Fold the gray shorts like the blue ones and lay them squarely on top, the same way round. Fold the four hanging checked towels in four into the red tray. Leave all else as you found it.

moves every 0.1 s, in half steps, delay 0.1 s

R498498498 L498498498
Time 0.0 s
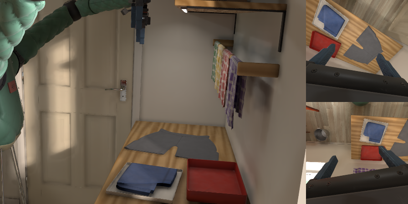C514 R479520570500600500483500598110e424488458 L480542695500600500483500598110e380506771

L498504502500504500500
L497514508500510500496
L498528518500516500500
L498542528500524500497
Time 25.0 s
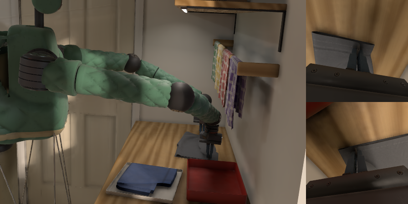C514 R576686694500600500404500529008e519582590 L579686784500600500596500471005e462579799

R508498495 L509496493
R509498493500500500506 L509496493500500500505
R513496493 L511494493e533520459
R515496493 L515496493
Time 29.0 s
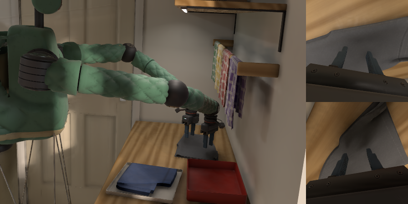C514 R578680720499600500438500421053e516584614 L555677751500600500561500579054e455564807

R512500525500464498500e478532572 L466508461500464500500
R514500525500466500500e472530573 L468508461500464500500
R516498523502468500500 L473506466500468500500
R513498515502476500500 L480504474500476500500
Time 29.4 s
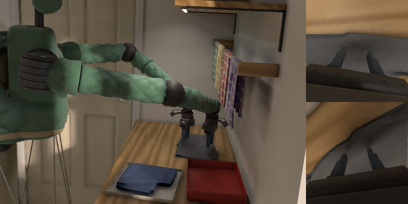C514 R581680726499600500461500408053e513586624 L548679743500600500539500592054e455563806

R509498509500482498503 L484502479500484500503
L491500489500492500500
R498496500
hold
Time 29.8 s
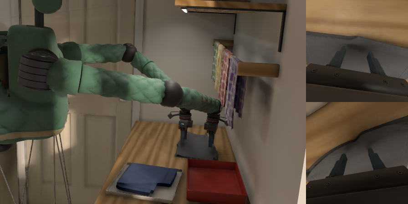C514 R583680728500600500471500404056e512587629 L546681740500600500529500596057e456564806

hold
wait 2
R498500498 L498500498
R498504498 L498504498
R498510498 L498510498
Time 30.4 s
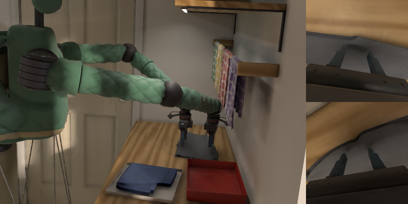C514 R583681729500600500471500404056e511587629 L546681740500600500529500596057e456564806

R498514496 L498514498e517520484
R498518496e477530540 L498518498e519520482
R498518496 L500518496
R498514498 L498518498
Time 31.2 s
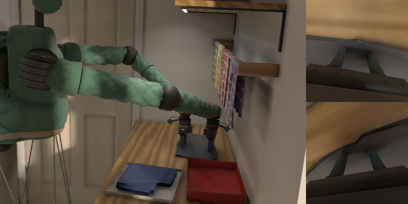C514 R583688729500600500471500404056e510592632 L546688740500600500529500596054e457568805

R498502496500500500490
R498502496500500500505
R498502496500500500509 L498502498500500500503
hold
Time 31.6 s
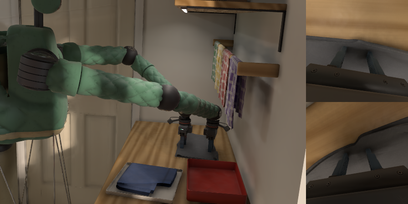C514 R583688729500600500471500404047e509592632 L546688740500600500529500596054e457568804

hold
hold
hold
hold
R496502498500500500494 L498502498500498500494
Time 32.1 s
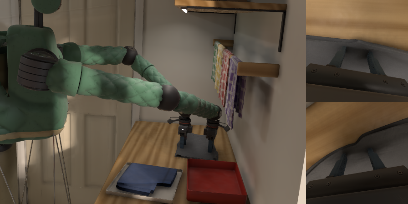C514 R583688729500600500471500404056e509593632 L546688740500600500529500596056e457568804

hold
hold
hold
R496502496500500500495 L498502498500500500495
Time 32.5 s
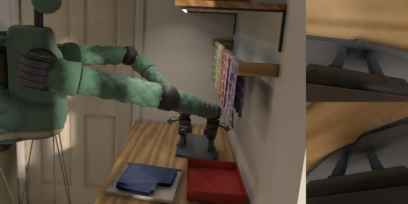C514 R583688729500600500471500404050e509593632 L546688740500600500529500596051e457568804

hold
hold
hold
R498502496500500500494 L498502498500500500494
hold
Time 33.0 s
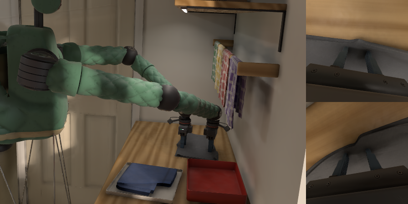C514 R583688729500600500471500404040e509593632 L546688740500600500529500596041e457568804

hold
hold
R496502498500500500495 L498502498500500500494
hold
R496502496500500500497
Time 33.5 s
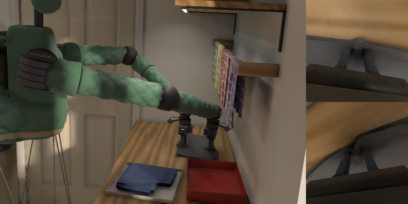C514 R583688729500600500471500404036e509593632 L546688740500600500529500596036e457568804

hold
R498502496500500500496 L498502498502500500494
hold
L496502498500500500500
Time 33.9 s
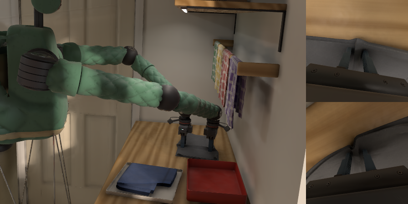C514 R583688729500600500471500404030e509593632 L546688740500600501529499596030e458568804

hold
R496502498500500500494 L498504500500500500494
hold
L496502498
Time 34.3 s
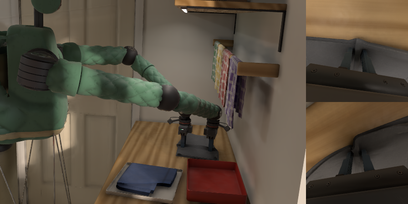C514 R583688729499600500471500404025e509593632 L546688740500600500529500596025e457568804

R498504496
R498504496500498500494 L498502498500500500495
hold
hold
hold
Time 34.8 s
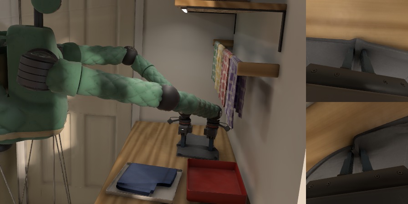C514 R583688729499600500471499404020e509593633 L546688740500600500529500596021e457568804

R496504496502500500493 L498504500500500500493
hold
L496502498
hold
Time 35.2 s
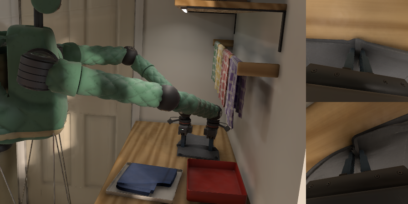C514 R583688728499600500471500404015e509593632 L546688740500600500529500596015e457568804

R496504498500500500492 L498502500500498500493
R498504498500500500493 L498502498500498502493
R498504496500500500495 L496502498500500502494
R496504496500500500495 L496502498500500500494
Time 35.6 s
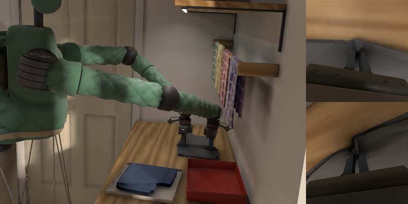C514 R583688729499600500471500404010e509593632 L546688740500600500529500596010e458568804

R498504496500502498495 L498502498500500500495
hold
R498504496500500500500
hold
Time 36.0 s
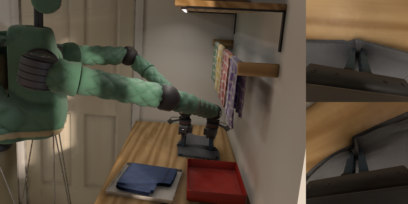C514 R583688729500600500471500404009e509593632 L546688740500600500529500596010e458568804

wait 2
R496500498 L496498498
R496494498 L496492498
R496484496 L496482498e504498496
R494474497 L494474499e507494493
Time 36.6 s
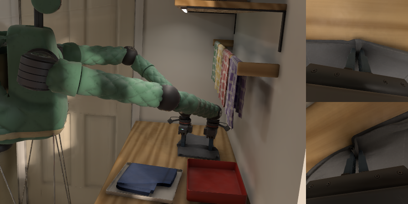C514 R583688729500600500471500404008e510592632 L546688740500600500529500596010e457568805

R492468497 L492468499
R490470497 L490470499
R490466501 L488468501
R486468503 L486472501
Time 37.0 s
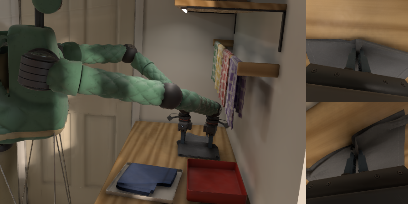C514 R582683729500600500471500404008e511589629 L545683740500600500529500596009e456564806

R482474504 L484474503
R482476502e494498521 L482476504
R484482499 L484480503
R488484499 L488486501
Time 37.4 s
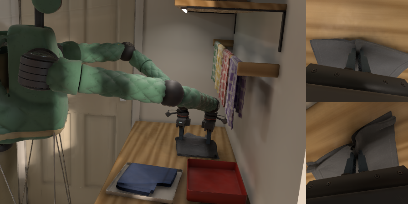C514 R579678730500600500471500404008e513585627 L542678741500600500529500596009e453562809

R492490499 L492490501
hold
hold
hold
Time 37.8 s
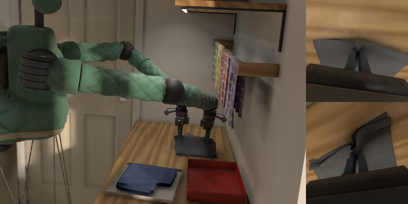C514 R578677730500600500471500404008e513584626 L541676742500600500529500596009e451561810

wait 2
L498498496
L496498496
hold
R498496498
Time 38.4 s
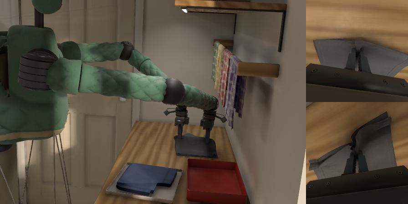C514 R578677730500600500471500404008e513584626 L540677742500600500529500596009e451561810

hold
hold
R492490499 L492492501e507502493
R486484499500502500500 L486486503500502500500
R478476502500504500500 L478476506500504500500
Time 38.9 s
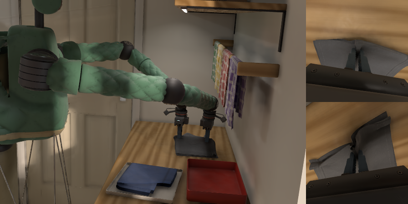C514 R577676730500600500471500404008e513584625 L540676742500600500529500596009e451561810

R472472502500504500500 L472470506500504500500
R468466505500506500500 L469466509500506500500
R466464503500506500500 L469466511502506500500
R466462503500506500500e499490512 L469464511500506500500
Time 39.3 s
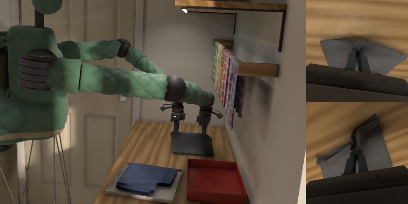C514 R572670732500600500467500405008e515580623 L534670744500600500533500595009e446558814

R468466501500506500500e497488508 L471464511500506502500
R468462501500508500500e499490512 L471464513500508502500
R466462501500510500500e499492508 L473462512502508500500
R466462499500512502500e498494504 L473462512500510500500
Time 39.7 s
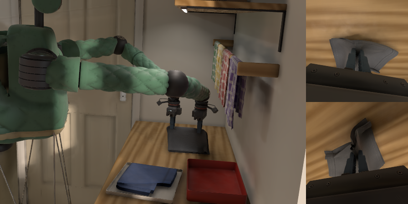C514 R565663732500600500463500407008e516574619 L529664747500600500537500593009e440554818

R470460499500512502500e499492508 L475460512500512500500
R472462496500512500500 L475464514500512502500
R472468496500512500500 L479466512500512502500
R478472496500510500500 L485472509500510500500
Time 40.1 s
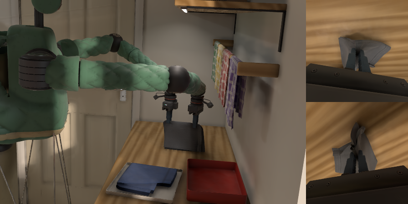C514 R559656733500600500455500411008e517569616 L524656750500600500545500589009e433551822

R486478497 L490480505
R492488497500502500500 L494488501502502500500
hold
hold
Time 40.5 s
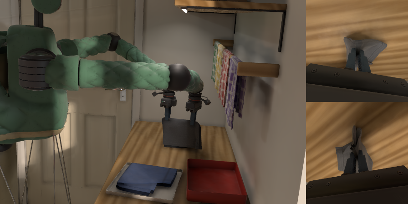C514 R556653732500600500452500412008e517567615 L522653751500600500548500588009e430550824

hold
L498496498
R498490498 L498492498e513500493
R498480498e496496520 L498482498e513486493
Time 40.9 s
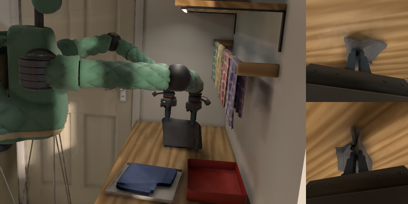C514 R557653732500600500452500412008e517567614 L522653751500600501548500588009e430550824

R498466498e496482520 L498466498e512476495
R498452496e496472518 L498452496e512466495
R498442496e496468518 L498442496e510458495
R498444496e496470518 L498444498e510460495
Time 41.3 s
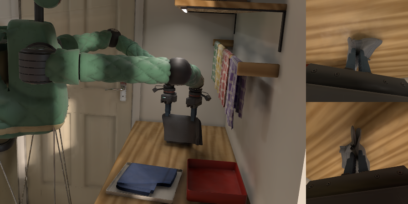C514 R557646732500600500452500412008e517561614 L522646751500600501548500588009e430544824

R498448498e496470520 L498448498e510462495
R498456498e496476520 L498456498e512468495
R498456498e496476520 L498458498e512468495
R500456496e496474518 L498456498e512466495
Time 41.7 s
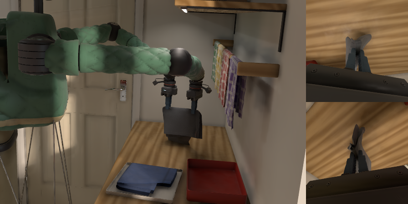C514 R556636732500600500452500412008e517551614 L522636752500600501548500588009e430534824

R498452496e496472520 L498452496e512462495
R498452496e496470520 L496450496e512462495
R498452498e496472522 L498454496e514460495
R498462498e494476523 L498464498e515464493
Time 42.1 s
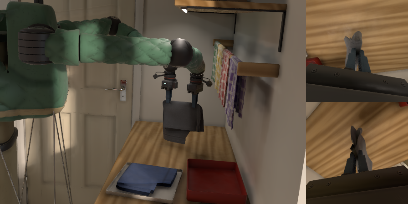C514 R557627732500600500452500412008e517542614 L522627751500600501548500588009e429525824

R498478498e494490523 L498478498e515480493
hold
hold
hold
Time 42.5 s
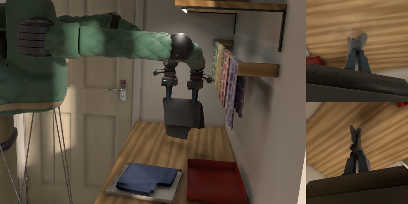C514 R557624732500600500452500412008e517537615 L522624752500600501548500588009e430519824

hold
hold
hold
hold
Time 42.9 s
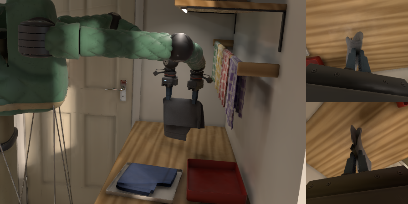C514 R557623733500600500452500412008e517537614 L522624752500600501548500588009e430519824

hold
hold
hold
hold
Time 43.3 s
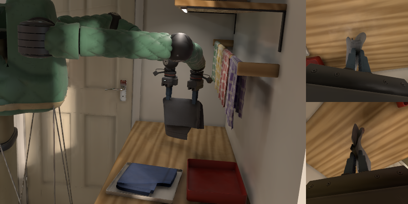C514 R557623733500600500452500412008e517537614 L522623752500600501548500588009e430519824

hold
R498494496
hold
hold
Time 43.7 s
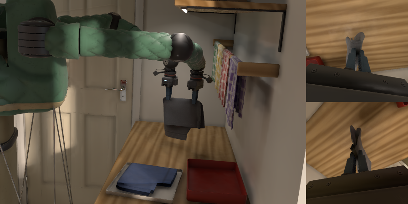C514 R557623732500600500452500412008e517537614 L522623752500600501548500588009e430519824

hold
hold
hold
hold
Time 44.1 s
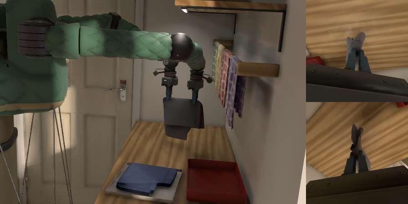C514 R557623732500600500452500412008e517537614 L522623752500600501548500588009e430519824

hold
hold
hold
hold
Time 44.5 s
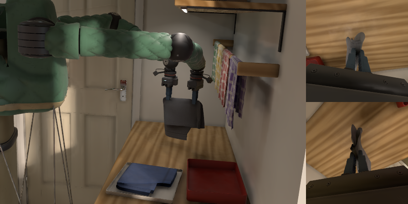C514 R557623732500600500452500412008e517536614 L522623752500600501548500588009e430519824

hold
hold
R491496485500506500500 L495496490500504500500
R483496471500510500500 L494496480500508500500
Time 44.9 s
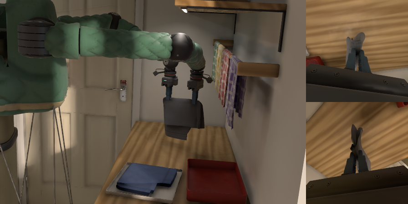C514 R557623732500600500452500412008e517536614 L522623751500600501548500588009e430519824

R476496454502514500500 L491496469500514500500
R467496441502516500500 L490494459502518500500
R462496429500520500500e507498445 L488494453502520498500e527506486
R459496425500522500500e505494443 L490496449500522498500e536500477
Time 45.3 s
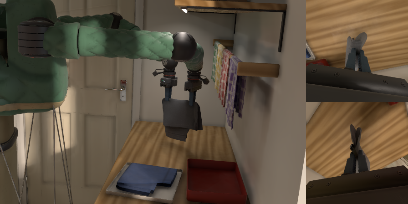C514 R551623722501600501443501418008e519535604 L521623745500600501557499582009e432519823

R461494425500522500500e505496441 L490498449500522500500
R461496423500524500500e503502438 L489496447500522500500
R463496425500522500500 L489496445500522498500
R463498423500522500500 L491498443500522498500
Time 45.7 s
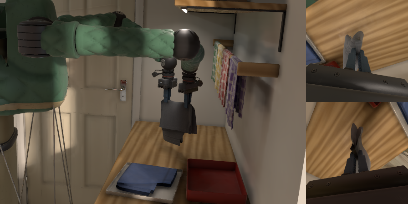C514 R543623707501600501430502429008e520532588 L519623734501600501570499572009e438517819

R465496423502522500500e497498440 L491496443502522500500
R469496422502524500500e495496438 L491496441502522500500
R471496422500522500500e492498436 L493496438500522498500
R473496422500522500500e491502439 L493496438500522498500
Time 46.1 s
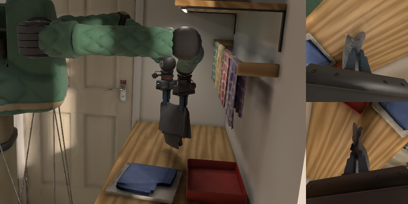C514 R537623691502600502419503441008e519529572 L517624722502600501581498559009e444517814

R475496422500522500500e488502437 L493494438502522500500e549502460
R477496422500524500500e486504435 L493496438502522500500e549502460
R483496419500524500500e484502433 L492496434500524498500e549502458
R485498419500522500500e482506431 L492500434500522498500
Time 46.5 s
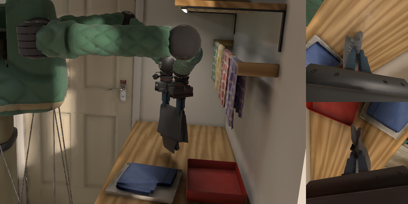C514 R532623675503600502411504455008e516527556 L516623710503600502589497545009e452517808

R487496421500520498500e480504433 L494496434500520498500
R489498421500522498500e478504434 L496496432500520498500
R489498419500522498500e476502434 L500498430502522496500
R489500417500520496500e474502436 L504500429502520496500
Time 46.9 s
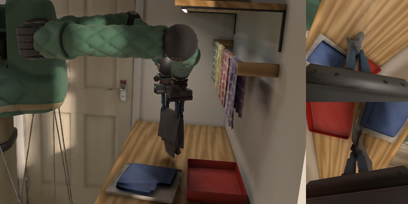C514 R530623658505600501405505470008e511527541 L516623696505600501595495531009e460517800

R489500417500520496500 L508500427500520496500
R491500416500522496500 L510500427500520496500
R491500418500522496500 L514500427502520496500
R491500420500520496500 L516500426502520496500e550510429
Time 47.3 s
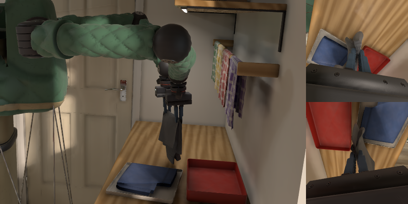C514 R528624641508600501402508484008e504526525 L518624680508600500598492516009e470517789

R489502419500520498500e463504439 L518502424500520496500e548510428
R489502421500520498500e461504439 L521502424500520496500
R489500419500522496500e456504438 L525502422500520496500
R491500420500522496500e457508444 L525502420500520496500
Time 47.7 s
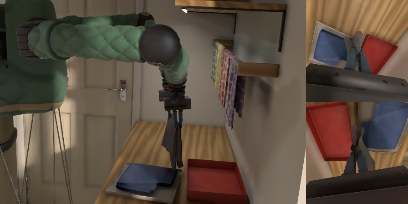C514 R526625623510600500400510499008e495527509 L522625663510599499599490501009e479517775

R491500420498520496500e455510442 L525500418500520496500
R489502421498520496500e453512444 L527502417500520496500
R489504425500520496500e453510450 L527502421500520496500
R492502432500518498500e458506457 L524500428500518496500
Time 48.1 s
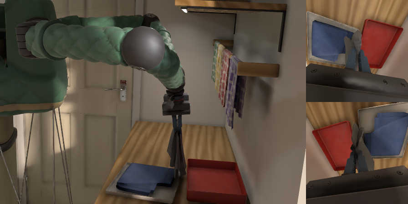C514 R524626606512599498402513513008e483528495 L528626645512599498598488487009e487519759

R494498448500514498500 L519500442500514496500
R493498466500510498500 L513500463500510498500
R495498484 L505498484
R496496496 L500496498
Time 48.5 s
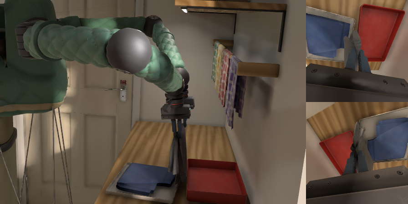C514 R524626596514599497404514522007e475529487 L532627634513599497596487477009e492522748

L498496502500500498500
hold
hold
hold
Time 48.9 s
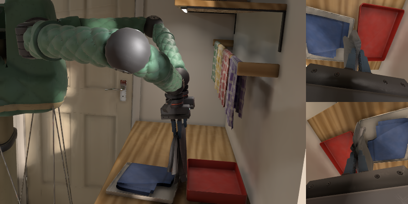C514 R524626596514599497404514522007e474529486 L533627634514599497596486477009e492522748

hold
R496496504 L496496504
R497496506 L497496506
hold
